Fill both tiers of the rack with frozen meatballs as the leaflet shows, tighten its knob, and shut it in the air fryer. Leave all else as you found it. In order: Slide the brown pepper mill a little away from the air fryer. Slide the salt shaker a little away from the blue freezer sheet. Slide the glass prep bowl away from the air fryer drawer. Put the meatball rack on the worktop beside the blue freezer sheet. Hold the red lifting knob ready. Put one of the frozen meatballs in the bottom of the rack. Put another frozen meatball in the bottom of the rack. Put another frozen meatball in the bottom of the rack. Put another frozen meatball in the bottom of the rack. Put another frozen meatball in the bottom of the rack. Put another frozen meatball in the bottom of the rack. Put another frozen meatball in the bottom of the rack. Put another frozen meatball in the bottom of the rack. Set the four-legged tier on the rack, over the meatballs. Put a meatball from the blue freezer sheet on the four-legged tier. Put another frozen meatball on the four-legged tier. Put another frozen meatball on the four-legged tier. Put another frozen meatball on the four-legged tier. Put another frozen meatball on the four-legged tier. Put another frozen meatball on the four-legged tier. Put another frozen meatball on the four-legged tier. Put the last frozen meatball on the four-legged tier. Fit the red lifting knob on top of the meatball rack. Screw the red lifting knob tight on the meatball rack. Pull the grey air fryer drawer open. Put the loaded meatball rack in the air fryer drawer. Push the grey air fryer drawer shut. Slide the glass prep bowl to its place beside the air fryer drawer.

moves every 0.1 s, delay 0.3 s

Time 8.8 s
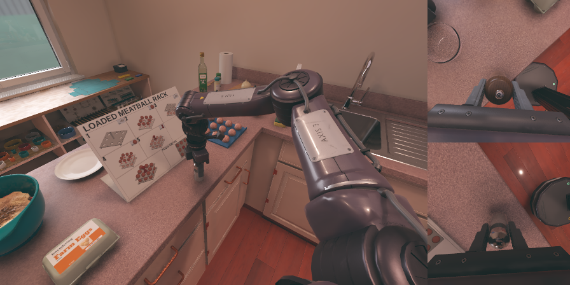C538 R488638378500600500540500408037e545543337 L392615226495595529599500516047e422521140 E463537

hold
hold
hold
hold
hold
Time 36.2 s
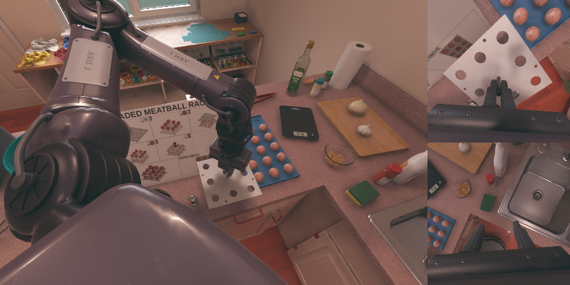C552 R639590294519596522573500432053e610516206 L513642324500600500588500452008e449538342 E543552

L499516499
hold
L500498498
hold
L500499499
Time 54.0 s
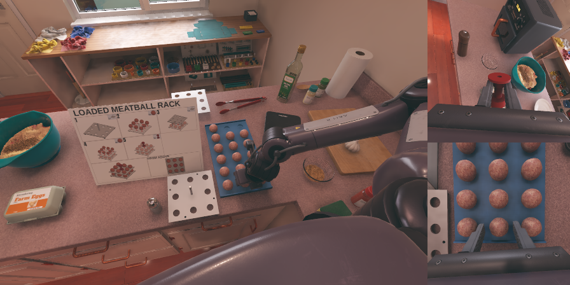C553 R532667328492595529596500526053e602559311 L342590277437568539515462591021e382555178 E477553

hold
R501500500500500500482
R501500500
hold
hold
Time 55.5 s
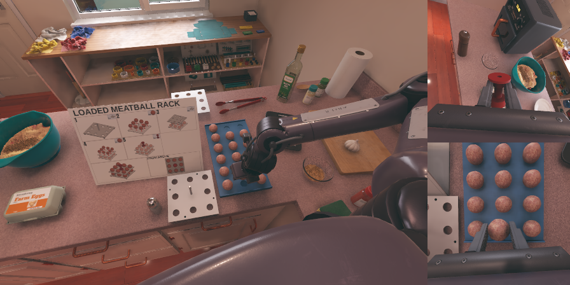C553 R527657331493596528597500526038e601557313 L342590278437567539515462591021e381555178 E477553

R451495509497504500500e444497521
R450497504498504500500
R449499499498504500500
R450502495497504500500
R451506490497504500500
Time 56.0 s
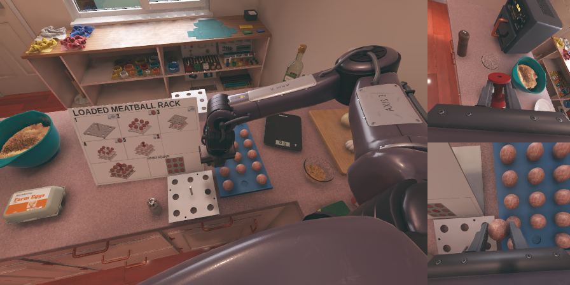C553 R501652339496597523598500518038e575555327 L342590277437568539515462591021e382555177 E477553

R452508484497504500500
R458509482497503500500
R466507484498503500500
R478504488
R491501495
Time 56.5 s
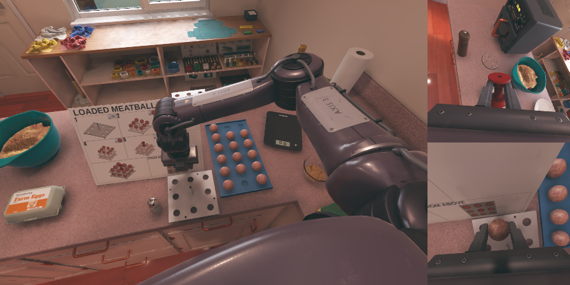C553 R473655334499599517599499510038e545560329 L343590277437568539515462591021e383555177 E477553

R500500499
hold
hold
hold
R501507497499500500500
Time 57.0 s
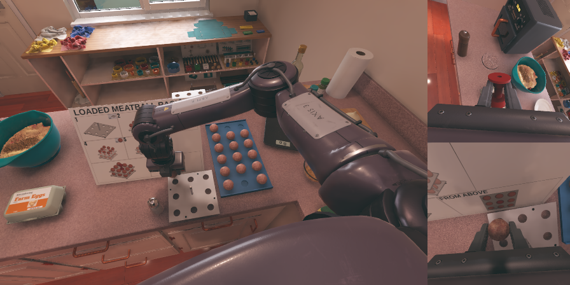C553 R465657330499599516600500508038e534563327 L343590277437567539515462591021e383555178 E477553

R502515495
R503519496
R502519498
R502518499
R502515500500500501513e495506497
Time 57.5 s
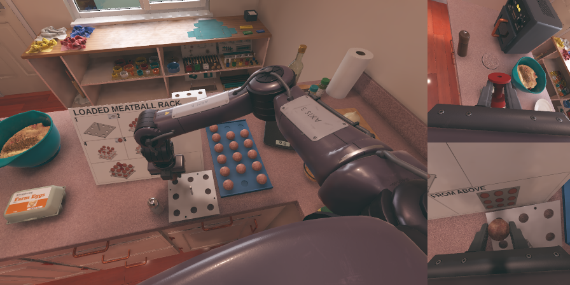C553 R465662329499599515600499508038e534565327 L343590277437568539515462591021e383555177 E477553

R502509499
hold
R501499499
hold
hold
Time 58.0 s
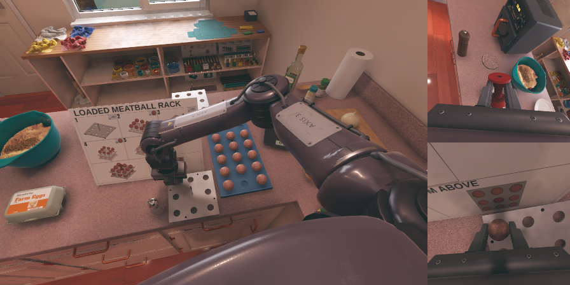C553 R465670329499599515600500508038e533569325 L343590277437568539515462591021e383555177 E477553

R501497500
R501485499
R504472499
R515466500
R528466500501501500500e522471509
R541475500502501500500e530472508
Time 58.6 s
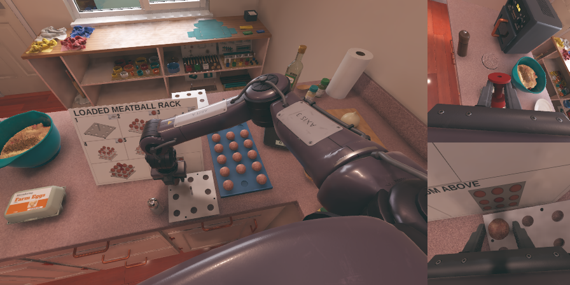C553 R465668329499599515600500508051e533568326 L343590277437568539515462591021e383555177 E477553

R550486500503500499500e540484506
R554492501503500500500e546491502
R554494501502501500503
R554496501502501500500
R553498500503501500500
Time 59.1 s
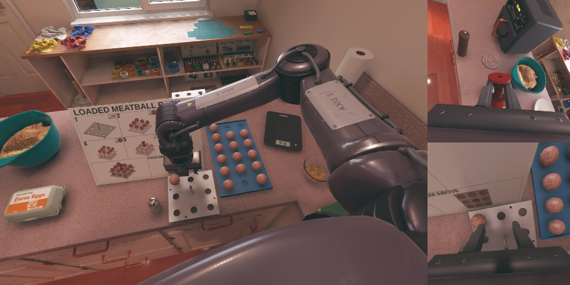C553 R482653329499598518600500507051e549556330 L343590277437567539515462591021e383555178 E477553

R553500500
R553500500502500500500
R554502500503500500500e552497476
R554505500503501500500e551499470 Le499498501
R553507501503501500500
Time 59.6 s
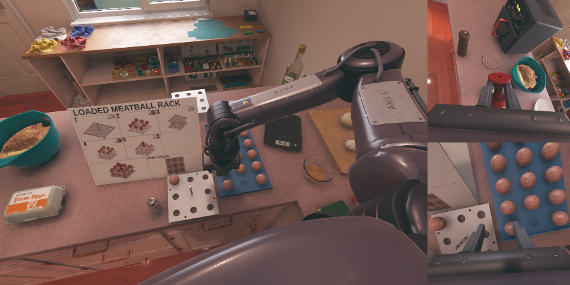C553 R510651330498597522600500506054e578553326 L342590277437568539515462591021e382555177 E477553

R552508501503501500500
R545509499
R535506500502500500500
R520504500
hold
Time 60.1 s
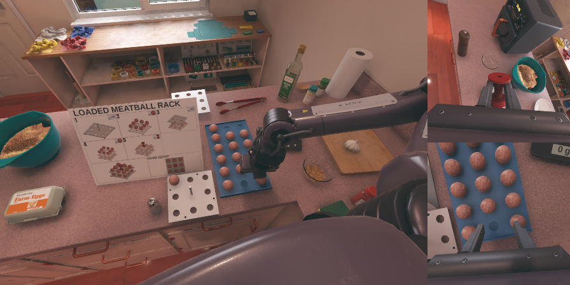C553 R539654331499596528600500505054e607554307 L342590277437568539515462591021e382555177 E477553

hold
hold
hold
hold
R501508499
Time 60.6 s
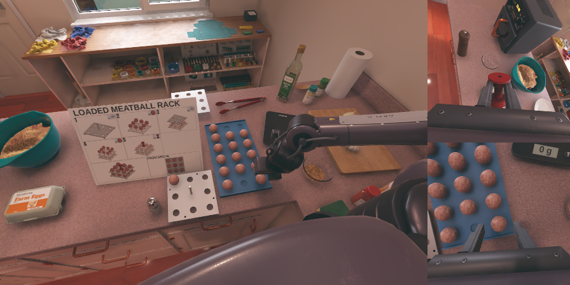C553 R548656331499596529600500505054e615555297 L342590278437567539515462591021e382555178 E477553

R501517499
R501523500
R500525500
R500523499e493509508
R501519499
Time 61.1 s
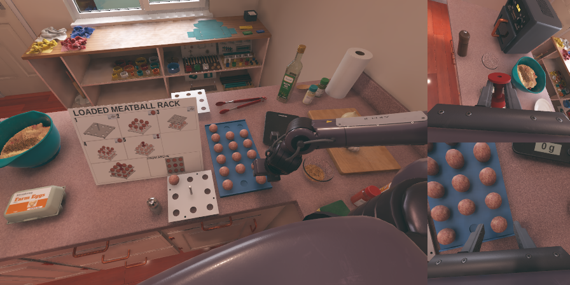C553 R548660331499596529600500505054e614556298 L342590278437567539515462591021e382555178 E477553

R501511498
R501503499
hold
R501499499500500500480
hold
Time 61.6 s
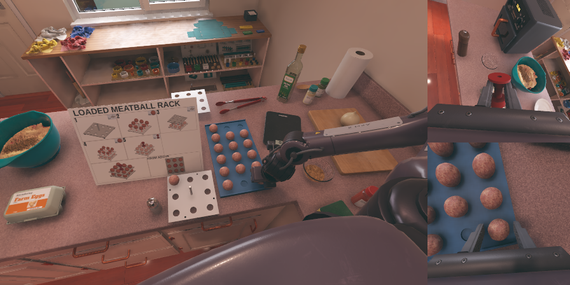C553 R548671331499596529600500505054e611559302 L342590277437568539515462591021e382555177 E477553

hold
hold
hold
hold
hold
hold
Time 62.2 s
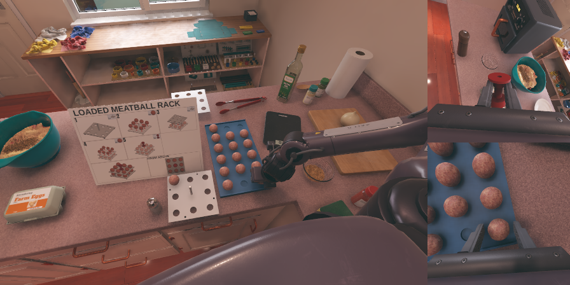C553 R548671331499596529600500505054e611559302 L342590278437567539515462591021e382555178 E477553

R500498499
R500486499
R499473500
R490466499
R478466499499501500500
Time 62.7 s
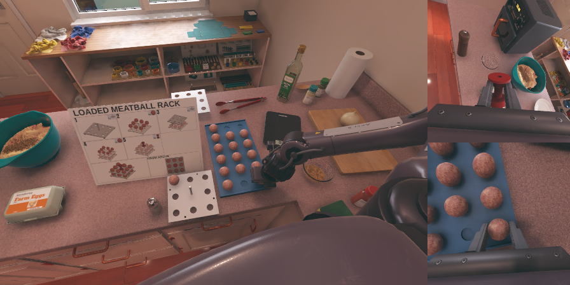C553 R548670331499596529600500505038e611559302 L342590277437568539515462591021e382555178 E477553

R464475500497502499500
R454485501497502499500e454497548
R449491501497501499500
R449494500497501500500
R450497498497501500500
